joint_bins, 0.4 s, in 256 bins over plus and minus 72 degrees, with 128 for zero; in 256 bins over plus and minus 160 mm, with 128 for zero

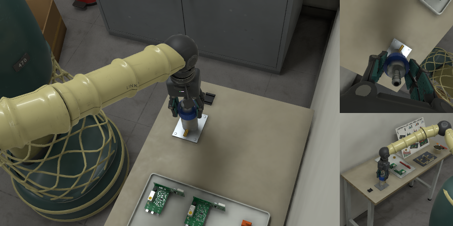R joints 114 11 65 98 -67 -68 -38, 678 141 105, 0 0 -100, -90 -43 0, 55. Torso joints 555. Camera 1059 -336 1037, -37 39 -84, 83 54 -12

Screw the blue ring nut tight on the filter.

136 124 118 128 138 136 206 101 128
